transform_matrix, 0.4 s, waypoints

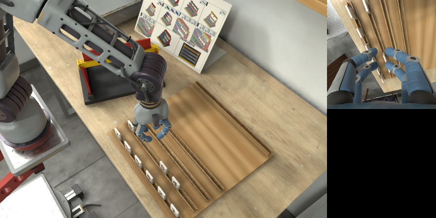R 586 -356 162, 0 -1 -100, 95 -32 0, 15, tips 18 -16 147, 18 15 147, -18 16 146, -18 -15 146. Base. Camera 332 -745 900, 36 48 -80, 79 -61 0
matrix: 0.322 0.947 -0.003 0.586 0.947 -0.322 -0.006 -0.356 -0.007 -0.001 -1.000 0.162; gripper: 0.015; thumb: 0.018 -0.016 0.147; index: 0.018 0.015 0.147; middle: -0.018 0.016 0.146; ring: -0.018 -0.015 0.146
base: 0.000 0.000 0.000

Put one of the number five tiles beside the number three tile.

matrix: 0.028 1.000 -0.004 0.577 1.000 -0.028 0.006 -0.429 0.005 -0.004 -1.000 0.080; index: 0.018 0.016 0.147; middle: -0.018 0.015 0.146
